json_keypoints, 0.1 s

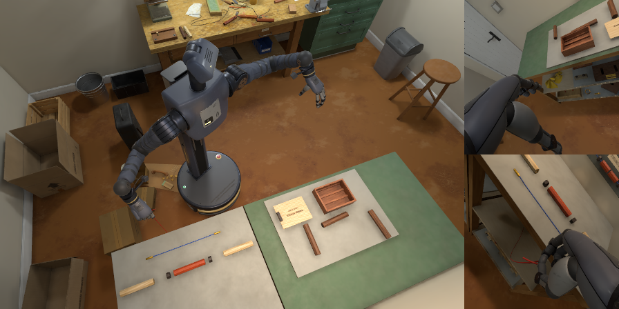R 182 -517 915, -6 0 -100, 100 -5 -6, 0, tips 17 41 107, 19 51 108, 6 45 63, -10 43 56, -22 42 51. L 404 449 1153, 0 0 -100, -100 0 0, 96, tips 15 12 123, 21 -106 124, 4 -106 125, -13 -107 122, -28 -104 102. Base. Camera 739 -503 2170, -34 36 -87, 72 69 0
{"right": {"points": [188.5, -517.6, 1035.2, 171.9, -516.7, 915.9, 191.8, -517.7, 914.8], "thumb": [17.4, 41.3, 107.4], "index": [19.5, 50.6, 107.6], "middle": [6.4, 44.9, 62.5], "ring": [-9.9, 43.3, 55.7], "little": [-21.9, 41.9, 51.0]}, "left": {"points": [404.1, 449.1, 1272.8, 346.0, 449.2, 1152.9, 462.0, 449.1, 1152.7], "thumb": [15.0, 12.0, 123.1], "index": [21.1, -105.7, 124.2], "middle": [4.0, -106.2, 125.3], "ring": [-12.6, -106.9, 121.5], "little": [-28.2, -104.4, 102.2]}, "base": [0.0, 0.0, 0.000]}

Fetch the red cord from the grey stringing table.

{"right": {"points": [189.2, -518.3, 1039.1, 172.5, -517.4, 919.9, 192.6, -518.4, 918.8], "thumb": [21.3, 62.7, 91.2], "index": [23.3, 33.1, 93.5], "middle": [6.4, 44.7, 63.2], "ring": [-10.0, 43.6, 55.4], "little": [-21.5, 41.9, 51.0]}, "left": {"points": [404.1, 449.2, 1276.7, 346.0, 449.2, 1156.8, 462.0, 449.2, 1156.6]}}
